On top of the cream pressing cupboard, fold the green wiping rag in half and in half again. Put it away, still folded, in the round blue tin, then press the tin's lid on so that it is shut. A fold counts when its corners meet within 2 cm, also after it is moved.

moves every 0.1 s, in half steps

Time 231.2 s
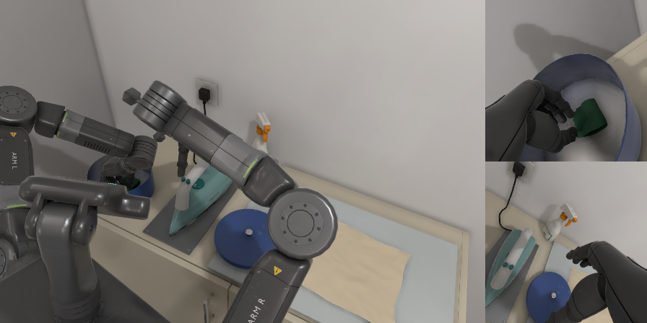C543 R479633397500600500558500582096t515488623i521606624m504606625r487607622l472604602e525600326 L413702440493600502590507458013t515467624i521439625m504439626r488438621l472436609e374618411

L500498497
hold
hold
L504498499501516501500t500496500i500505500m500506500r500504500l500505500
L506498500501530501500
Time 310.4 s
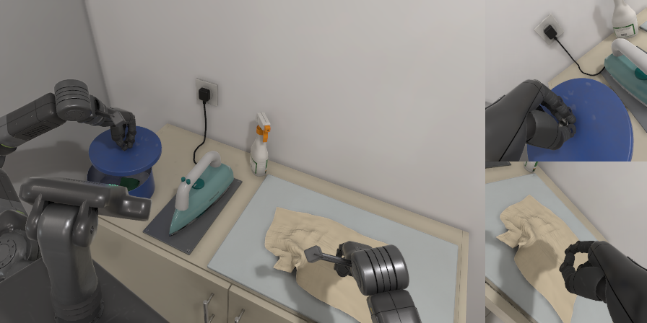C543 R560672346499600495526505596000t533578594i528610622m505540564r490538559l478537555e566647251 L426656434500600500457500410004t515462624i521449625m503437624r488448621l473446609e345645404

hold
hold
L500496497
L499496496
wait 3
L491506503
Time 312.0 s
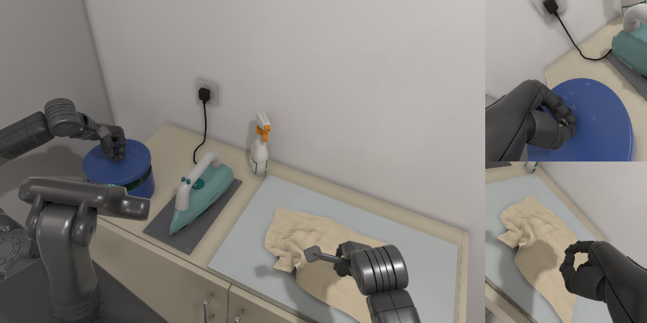C543 R560672346499600495526505596000t533578594i528610622m505540564r490538559l478537555e566647251 L414673440505600497457500410004t515462624i521449625m503437624r488448621l473446609e332653392

L497528500
L500520500
L501518499
hold
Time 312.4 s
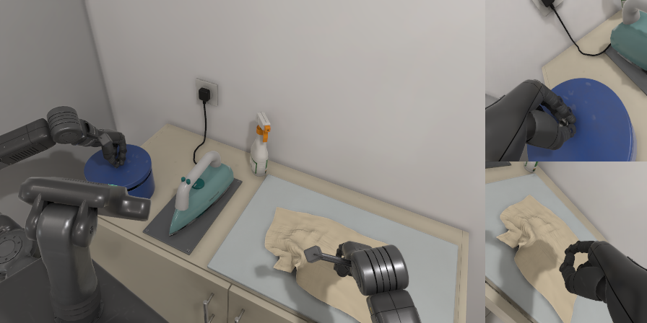C543 R560672346499600495526505596000t533578594i528610622m505540564r490538559l478537555e566647251 L414680440505600497457500410004t515462624i521449625m503437624r488448621l473446609e331654390

L499504499
hold
hold
hold
L501500499
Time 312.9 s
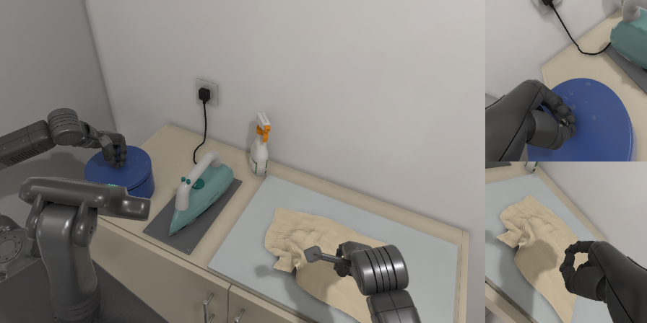C543 R560672346499600495526505596000t533578594i528610622m505540564r490538559l478537555e566647251 L414681440505600497457500409004t515462624i521449625m503437624r488448621l473446609e330654390

L503502497
L503506497
L500508497
L499508499
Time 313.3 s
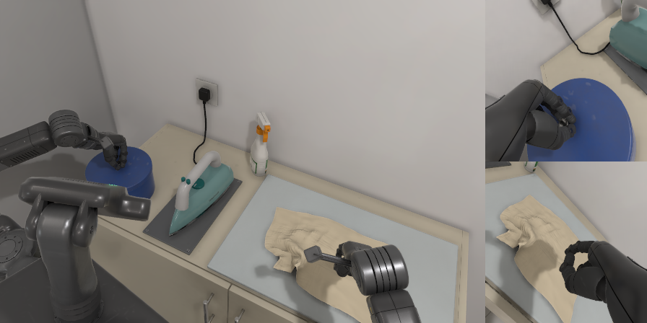C543 R560672346499600495526505596000t533578594i528610622m505540564r490538559l478537555e566647251 L414682440505600497457500410004t515462624i521449625m503437624r488448621l473446609e330654389

L499508499
hold
hold
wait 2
L500502500
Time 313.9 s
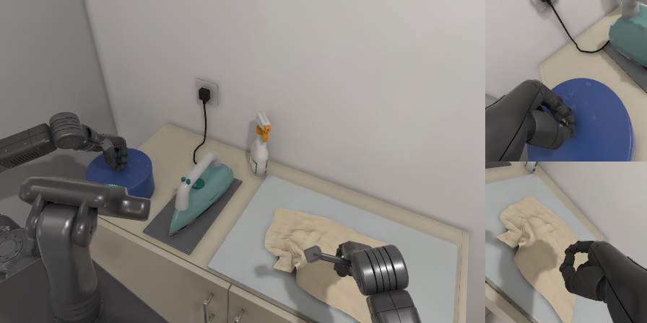C543 R560672346499600495526505596000t533578594i528610622m505540564r490538559l478537555e566647251 L414683440505600497457500410004t515462624i521449625m503437624r488448621l473446609e330654389

L500508500
L500514500
L500514497
L500514497
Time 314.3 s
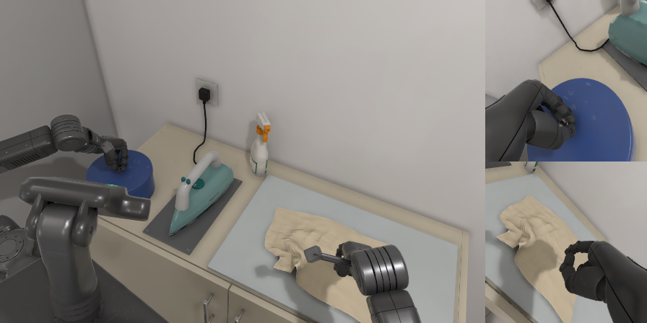C543 R560672346499600495526505596000t533578594i528610622m505540564r490538559l478537555e566647251 L414685440505600498457500410004t515462624i521449625m503437624r488448621l473446609e330654389

L500516497
L500520500
L500526500
L500530500t503479491i499510495m501508498
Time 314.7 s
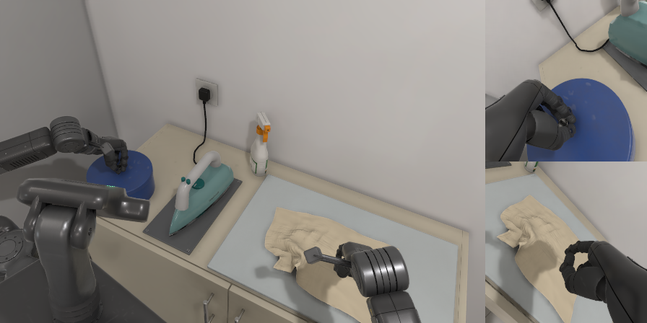C543 R560672345499600495526505596000t533578594i528610622m505540564r490538559l478537555e566647251 L414686440506600498457501410004t515462624i521449625m503436624r488448621l473446609e329654388

L500532500
hold
hold
L500504503t502484494i499505498m501507499
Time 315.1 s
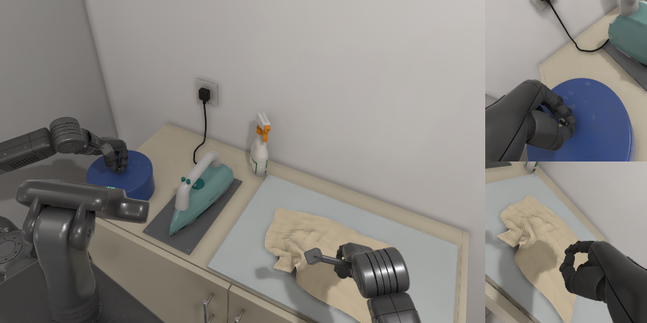C543 R560672345499600495526505596000t533578594i528610622m505540564r490538559l478537555e566647251 L414686440506600499457501410002t515461623i521452623m503436624r488448621l473446609e329654388

Lt501495499i500502500m500502500
L501504501t500501500i500499500m500499500r500499500l500499500
L500504497t500501500i500498500r500498500l500498500
Lt500502500i500497500m500497500r500497500l500497500
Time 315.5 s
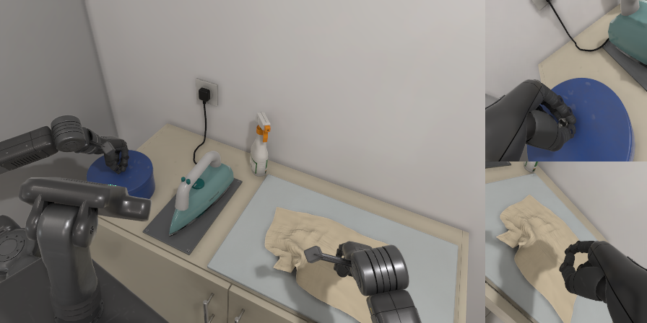C543 R560672346499600495526505596000t533578594i528610622m505540564r490538559l478537555e566647251 L414686440505600498458500409004t514462623i521450624m502434624r488447621l473445609e330654389

L499502499t500503500i500497500m500497500r500497500l500497500
Lt500509501i500491501m500494501r500493500l500494500
L500500500t500518501i500483501m501487501r500483500l499485500
Lt500526501i500476501m501480502r500479501l500484500
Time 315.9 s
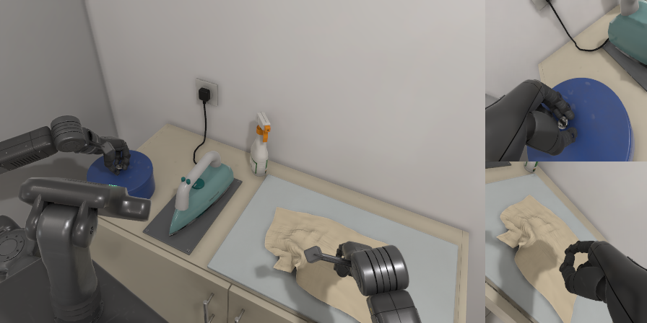C543 R560672346499600495526505596000t533578594i528610622m505540564r490538559l478537555e566647251 L414685440505600498457500409024t515472624i522438625m503427624r488435621l472434610e330654388

L500500500t501528499i499474500m502480501l500482500
L500500500t501520499i499485501m502479500r500489500l501487500
L500496500t500503500i500495501m502482500
L500484500t500494501
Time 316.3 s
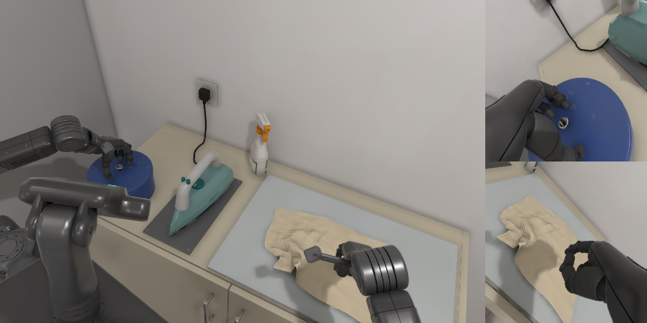C543 R560672346499600495526505596000t533578594i528610622m505540564r490538559l478537555e566647251 L414685440505600498457500409066t515492624i521420626m505404625r488421622l473419610e330654389

L500466500m500497500
L500440503500500503500m499510501
L500418506501500504500t500498500m499514501
L500400517503500506500m499513501
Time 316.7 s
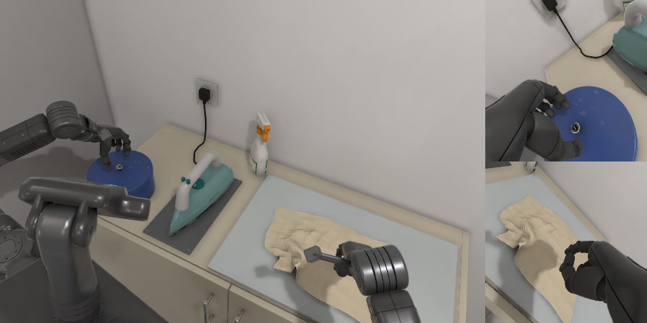C543 R560672346499600495526505596000t533578594i528610622m505540564r490538559l478537555e566647251 L414673441504600498458500409055t515487624i521421626m504413625r488420621l473418610e332653392

L500396525503500506500m500508500
L498400532503500506500m500506500
L497412531
L495434527503500503500
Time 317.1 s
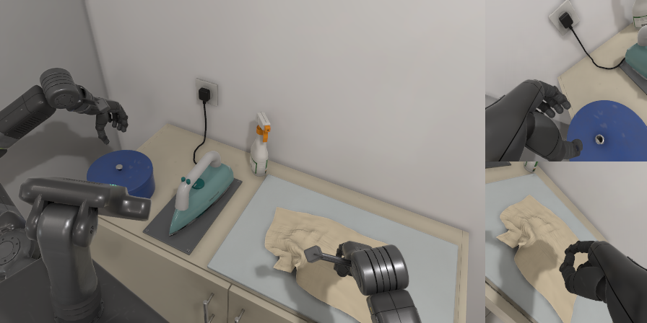C543 R560672346499600495526505596000t533578594i528610622m505540564r490538559l478537555e566647251 L413655447501600499458500409050t515486624i521421626m504420626r488420621l473418610e339649400

L498454518
L498476510
hold
hold
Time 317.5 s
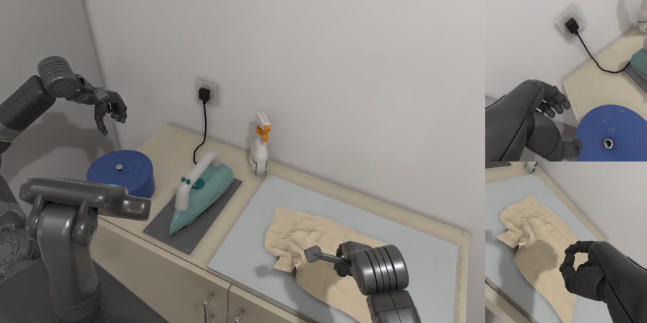C543 R560672346499600495526505596000t533578594i528610622m505540564r490538559l478537555e566647251 L413651449500600500458500409050t515486624i521421626m504420626r488420621l473418610e342647403

hold
L513500487500502500500t500498500i500503500m500503500r500503500l500501500
L529500478t500495500i500505500m500505500r500505500l500503500e510490504
L554500461500504500500i500505500m500505500r500505500e522486515
L573498449501504501500t500496500i500506500m500505500r500505500l500503500e532478522
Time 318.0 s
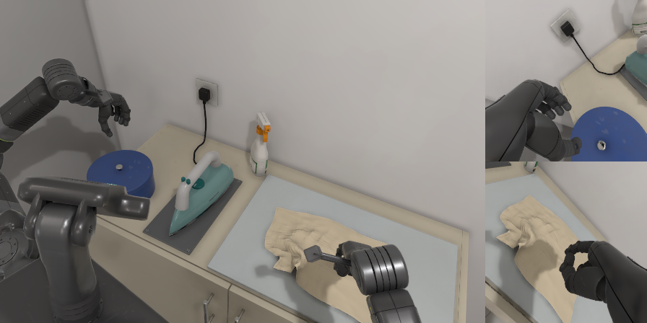C543 R560672346499600495526505596000t533578594i528610622m505540564r490538559l478537555e565646251 L418651446500600500456500410042t515482624i521425626m504425626r488424622l473421610e344646404

L589502436500506500500t500496500i500506500m500505500r500505500l500503500e546478533
L596498432500506500500i500506500m500505500r500505500l500503500
L599500430500508500500t499496500i500506500m500506500r500505500l500503500
L597500431500506500500t499496500i500506500m500506500r500505500l500503500
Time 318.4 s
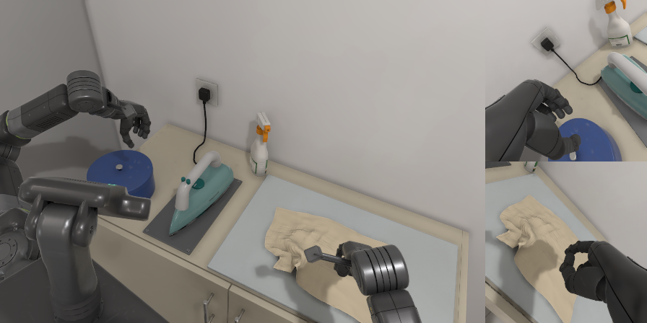C543 R560672346499600495526505596000t533578594i528610622m505540564r490538559l478537555e566647251 L435652434500600501453500412032t515479624i521432626m504431626r488430622l473424610e354641411

L599500430500506500500t500496500i500506500m500506500r500505500l500503500
L599500430499506499500t500496500i500506500m500506500r500505500l500504500e590466533
L600500428499508499500t500496500i500506500m500506500r500505500e593462527
L597498428500508500500t500496500i500507500m500506500r500505500l500504500e597464523
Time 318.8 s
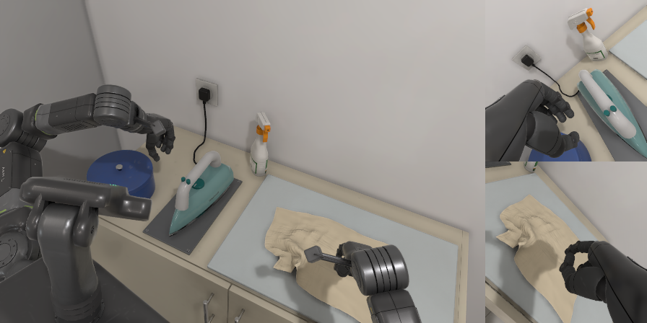C543 R560672346499600495526505596000t533578594i528610622m505540564r490538559l478537555e566647251 L455652421500600500449500414020t515474624i521439626m504438626r488436622l473429610e371635417

L596498430500508500500t500496500i500507500m500506500r500505500l500505500e603466517
L596500430500506500500t500495500i500507499m500506499r500505500l500505500e607466510
L597504431499506499500t500495500i500506499m500506499r500505500l500506500
R500500500 L597510431500506500500t500495500m500505500r500505500l500506500
